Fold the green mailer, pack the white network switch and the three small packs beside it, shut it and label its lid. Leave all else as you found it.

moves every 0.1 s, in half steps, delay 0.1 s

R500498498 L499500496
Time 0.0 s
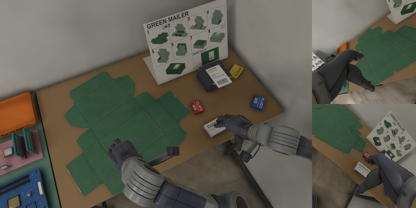C563 R566687313500600500443500582096t515488623i521606624m504606625r487607622l472604602e646679292 L479667287500600500557500418096t515512623i521394624m504394625r487393622l472396602e549663250

B503501501
B512502503
R498500498 L498500498 B525504506
B536506509
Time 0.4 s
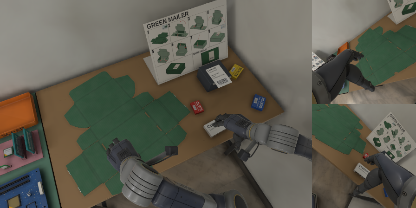C563 R562687316500600500443500582096t515488623i521606624m504606625r487607622l472604602e642679297 L475666289500600500557500418096t515512623i521394624m504394625r487393622l472396602e544663253

B544508511
B549509512
B551510513
B549509513
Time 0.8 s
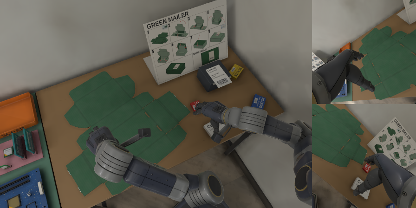C563 R542688331500600499440500580096t515488623i521606624m504606625r487607622l472604602e623679314 L456667301500600499560500420096t515512623i521394624m504394625r487393622l472396602e527663266

B545508512
L503496495 B538507510
B528505507
B516503504
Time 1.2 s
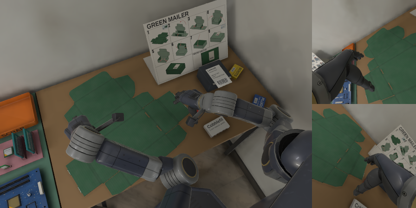C563 R525688342500600499437501578096t515488623i521606624m504606625r487607622l472604602e608679327 L440667309500600499563499422096t515512623i521394624m504394625r487393622l472396602e514663277

hold
hold
hold
hold
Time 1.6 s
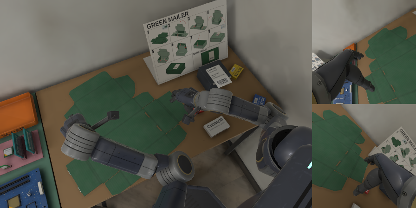C563 R525687341500600500437500578096t515488623i521606624m504606625r487607622l472604602e607679327 L441666309500600500563500422096t515512623i521394624m504394625r487393622l472396602e513663277

hold
hold
hold
hold
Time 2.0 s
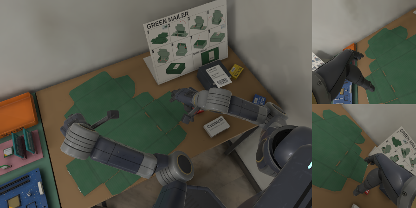C563 R524688342500600500437500578096t515488623i521606624m504606625r487607622l472604602e606679328 L440667309500600500563500422096t515512623i521394624m504394625r487393622l472396602e512663277

hold
hold
hold
Li499500500m500513500r500505501
Li497500500m500539491r500528499l501515506
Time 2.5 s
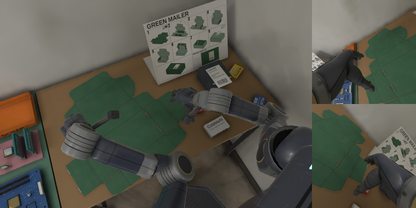C563 R524687342500600500437500578096t515488623i521606624m504606625r487607622l472604602e606679328 L440667309500600500563500422096t515512623i521394624m504394625r487393622l472396602e512663277

Li495500500m501556468r501560478l505546502
Li495500500m502546454r502558452l507563477
Lm502522460r504534448l506547454
Ll503518458
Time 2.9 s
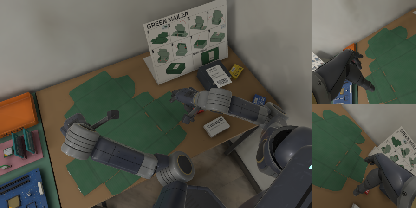C563 R525687342500600500437500578096t515488623i521606624m504606625r487607622l472604602e606679328 L440667309500600500563500422073t515512623i516395624m505454587r490458587l477454593e512663277

Lr500500488l500500480
Ll501500496
Ll501500498
hold
hold
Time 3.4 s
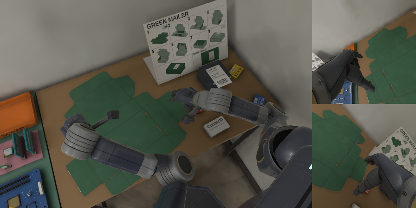C563 R525687342500600500437500578096t515488623i521606624m504606625r487607622l472604602e606679328 L440667309500600500563500422072t515512623i515395624m506456575r490460566l479461561e512663277

Ri499500500m500490500r500497501 Ll500500499
Ri497500500m500466493r500476499l501488505
Ri495500500m501445471r501442481l505457504
Ri495500500m502451457r502440455l507437480
Rm501474462r502463451l505450456
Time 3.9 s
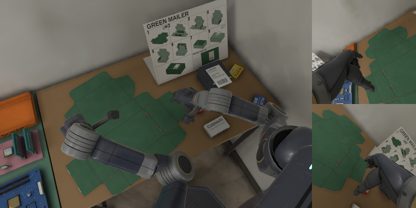C563 R525687342500600500437500578079t515488623i517605624m505559608r488562613l475574609e606679328 L440667309500600500563500422072t515512623i515395624m506456575r490460566l479461560e512663277

Rr501489468l503478458
Rm501498493r501499489
Rm501499495l500502493
Rr501500498l500501496
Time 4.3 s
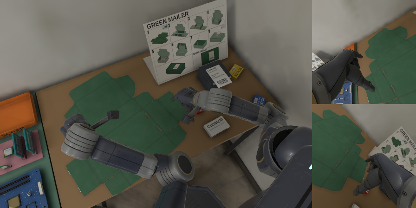C563 R525687342500600500437500578072t515488623i515605624m506544578r490539571l479538563e606679328 L440667309500600500563500422072t515512623i515395624m506456575r490460566l479461560e512663277

Rm500500497r500500498l500501497
Rr500501496
L498496498
Rr500500498 L494488499504500501500
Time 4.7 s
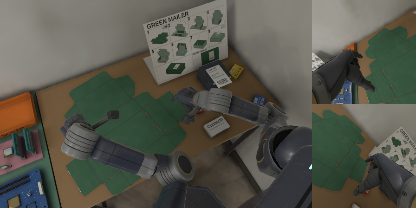C563 R525687342500600500437500578072t515488623i515605624m506543574r490540567l479539560e606679328 L440667309500600500563500422072t515512623i515395624m506456575r490460566l479461560e512663277

Rr500500499 L488478502509500504500e482504502
L481468506514500507500e472510502
L477460507516500509500e465510501
L473450508520500510500e460508502
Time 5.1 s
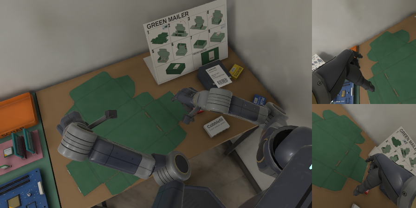C563 R525688342500600500437500578072t515488623i515605624m506543574r490540566l479539560e606679328 L437661311496600507563508423072t515512623i515395624m506456575r490460566l479461560e507664278

L473440508523500512500e451510500
L473434508523502514500e442512497
L477428507524506518500e438512494
L481424506526510519500e433514491
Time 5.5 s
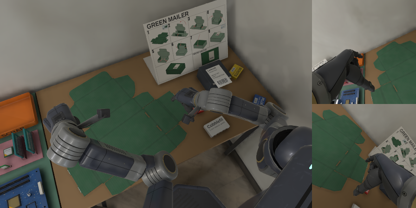C563 R525687342500600500437500578072t515488623i515605624m506543574r490540566l479539560e607679327 L430648314487596523560526425072t515512623i515395624m506456575r490460566l479461560e495666278

L487424505524512520500e426512487
L492428502521514522500e420514479
L498434500516518527500e417514472
L500442498508522531500e413512465
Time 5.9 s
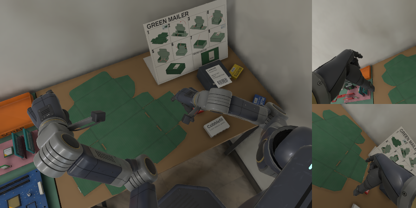C563 R524687342500600500437500578072t515488623i515605624m506543574r490540566l479539560e606679328 L428632316474588540547547425072t515512623i515395624m506456575r490460566l479461560e478669274

L497450496501522536500e412508459
L497464495496524540500e412508450
L501478494492526540500e415510442
L503494493488526539500e419508435
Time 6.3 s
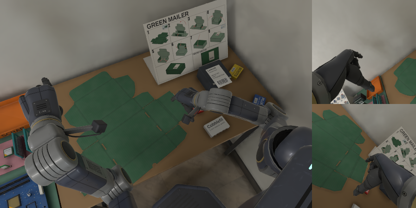C563 R524687342500600500437500578072t515488623i515605624m506543574r490540566l479539560e606679328 L427622316458579545518555419072t515512623i515395624m506456575r490460566l479461560e459670263

L505512493481526537500e424506428
L507532493476528531500e431504420
L508550488473530526500e437504413
L509566482471530518500e444504407
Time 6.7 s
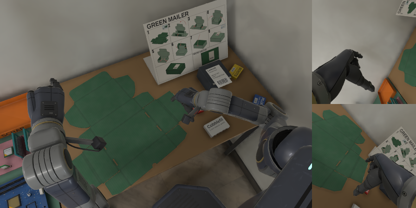C563 R524687342500600500437500578072t515488623i515605624m506543574r490540566l479539560e607679327 L428626315447574542488543410072t515512623i515395624m506456575r490460566l479461560e444671246

L507578476470528512500e452504406
L508588468469528506500e462502404
L510596459467526501500e472504402
L513598452468524494500e480500404
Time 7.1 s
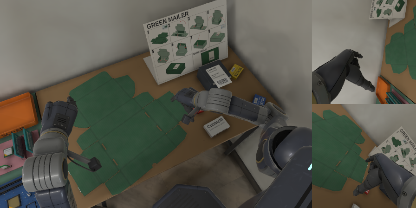C563 R524687342500600500437500578072t515488623i515605624m506543574r490540566l479539560e606679328 L429644310449578535466519408072t515512623i515395624m506456575r490460566l479461560e435672225

L516598448469524488500e487498407
L519596441472522483500e494498411
L522590438475518479500e501498416
L526580438477516476500e504494422
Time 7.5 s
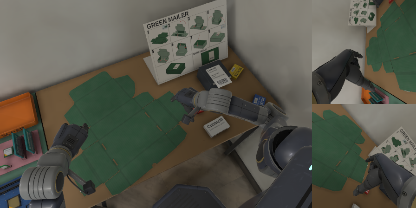C563 R524687342500600500437500578072t515488623i515605624m506543574r490540566l479539560e606679328 L433666297462589525451503413072t515512623i515395624m506456575r490460566l479461560e434672205

L528572439480514473500e510496429
L531564441482510473500e514498436
L532554445487508474500e517498442
L531544451489506476500e516498450
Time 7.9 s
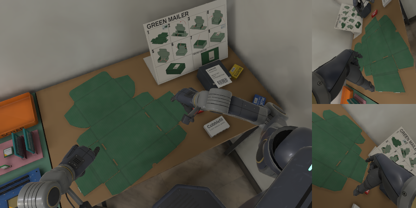C563 R524687342500600500437500578072t515488623i515605624m506543574r490540566l479539560e606679328 L440682284481597514444501417072t515512623i515395624m506456575r490460566l479461560e437672190

L530536457491504477500e516498458
L527528464492504479500e513496463
L524522469494502481500e512496471
L520516476497502484500e512498477
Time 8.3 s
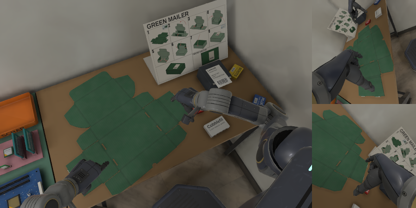C563 R524687342500600500437500578072t515488623i515605624m506543574r490540566l479539560e606679328 L447690275498600509442506419072t515512623i515395624m506456575r490460566l479461560e441671181

L517510482498502490500e509500484
L510506490499500494500e504500491
L505502495
hold
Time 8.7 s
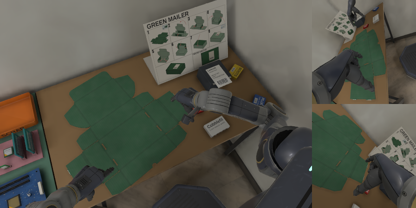C563 R524687342500600500437500578072t515488623i515605624m506543574r490540566l479539560e606679328 L450692272505600508442509419072t515512623i515395624m506456575r490460566l479461560e442671179

hold
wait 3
L504498497
hold
hold
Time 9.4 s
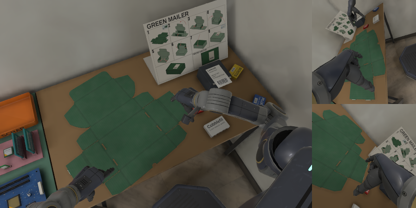C563 R524687342500600500437500578072t515488623i515605624m506543574r490540566l479539560e606679328 L450692272505600507442509419072t515512623i515395624m506456575r490460566l479461560e442671179

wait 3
R505510493500472502500t500507502i500487502 L500506498t500493502i500513502
R508522488501442504500t500512501i500483498 L500514498t500488501i500517498
R509524486501432506500t500511501i500485496 L502516498t500489501i500515496
R507524486501432506500t500510499i500488487e546502456 L502516498t500490499i500512487
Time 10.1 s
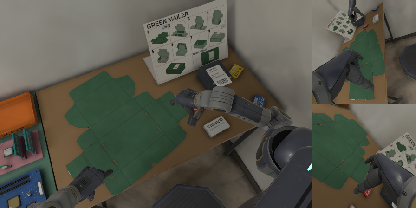C563 R525691340499600500418499558055t515497625i515590624m506543574r490540566l479539560e614681319 L450694272505600507442509419055t515503625i515410624m506456575r490460566l479461560e443673178

R505526487501432506500t500509494i501488485e537496470 L497518496t500491494i501512485
R507526486501432506500t500511488i501489489 L497518496t500489488i501511489
R507524486501432506500t500511484i501490495 L500518498t500489484i501510495
R508524488501432506500t500510487i500498498 L500516498t500490487i500502499
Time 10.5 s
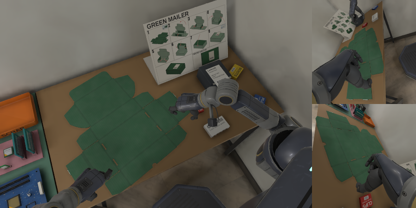C563 R526696337495600499401495510034t516510616i516575608m506543574r490540566l479539560e620680315 L450698271505600507442509419035t516490616i516425608m506456575r490460566l479461560e445675178

R508526488501432506500t501512493i500496499 L500516498t501488493i501504499
R505532487501436506500t500505500i501494498m500500499r500500499l500500499 L502524498t500495499i501507497m500500499r500500499l500499499
R499564486501456504500t500502499i500497500m500501500r499500500l501500500 L507560503t500498500i500503500m500501500r500499500
R493592487500480500500t501502499m500501500e489528476 L509590506t501498500e531532502
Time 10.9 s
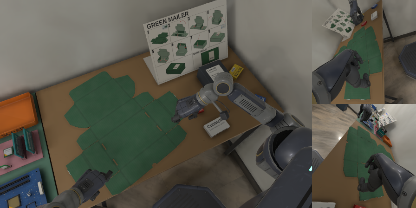C563 R527703335492600497407491464020t516521608i517569607m506543574r490540566l479539559e618681316 L450703271505600508442509419020t516479607i517432606m506456574r490460566l478461560e449678178

R494566489m500500501r500500501e494518481 L509564504t501498499
R499522496t500501499i500498500 L504522499t500499499i500502500
Rt500501500i500501500 L502500498500500500500t500499500i500499500r500501500
L502498500t500499500i500499500
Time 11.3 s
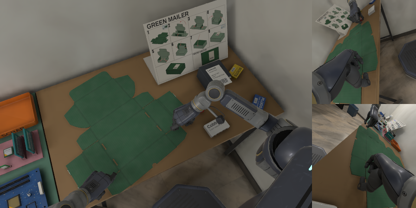C563 R526715333493600496409492459018t517523606i517569607m506544575r490540566l479539560e618683314 L451715272505600507442509419018t517477606i517432608m506457575r490459566l478461559e452681177

hold
hold
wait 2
R502498498
hold
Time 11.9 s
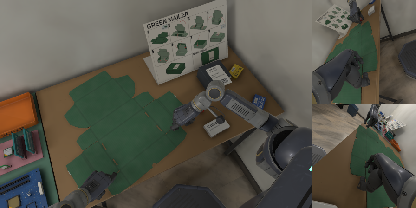C563 R526715333493600496409492459018t517524606i517570607m506544575r490540566l479539560e618683314 L451715272505600507442509419018t517476607i517430608m506457575r490460566l478461559e452681177

hold
R497516496 L504516501
R497532495 L507534503
R497534495 L505534503
R500524498 L504524501
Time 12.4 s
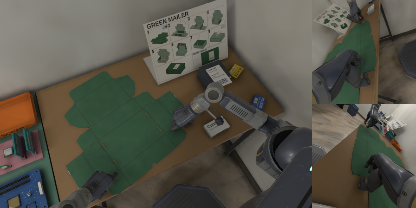C563 R525719333493600496409492459018t517524606i517570607m506544575r490540566l479539560e617685312 L452719273505600507442509419018t517476607i517430608m506457575r490460566l478461559e454683178

R502512500 L502512500
R502504500 L500506498
hold
Ri500499501
